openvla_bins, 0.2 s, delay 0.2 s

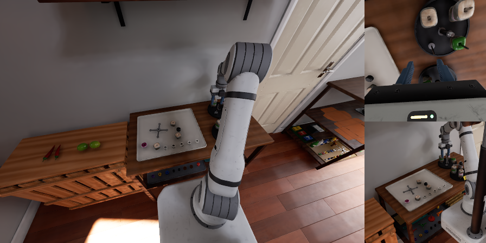R 235 -131 825, 0 67 74, 100 -5 4, 51. Base. Camera 1527, 0 -67 -74

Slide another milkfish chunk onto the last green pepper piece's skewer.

92 140 127 128 133 134 119 128 128 128
